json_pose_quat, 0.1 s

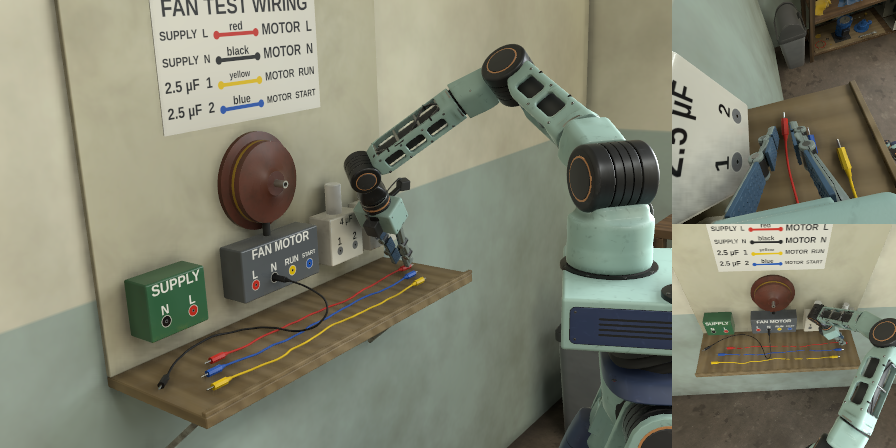R 461 -425 41, -14 -56 -82, -94 35 -7, 22. Camera 96 1273 588, 28 -92 -26, -96 -28 -5
{"arm": {"position": [0.461, -0.425, 0.041], "rotation": [0.227, 0.535, -0.789, 0.199], "gripper": 0.022}}

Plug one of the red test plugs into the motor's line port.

{"arm": {"position": [0.459, -0.432, 0.030], "rotation": [0.218, 0.524, -0.799, 0.198]}}
